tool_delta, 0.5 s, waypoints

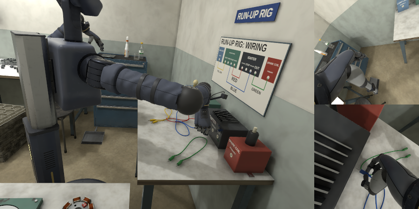R 288 453 800, 12 90 41, 2 41 -91, 0, tips 19 35 106, 19 55 108, 7 45 62, -10 43 56, -22 42 51. L -446 176 1383, 0 100 0, -74 0 -67, 96, tips 15 12 123, 21 -106 124, 4 -106 125, -13 -107 122, -28 -104 102. Base. Camera 494, 4 38 92, 99 -11 0

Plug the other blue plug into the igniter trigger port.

R506499501503507486499t501511495i503488492m500500500r500500500l501499501 L500500500 B500500500
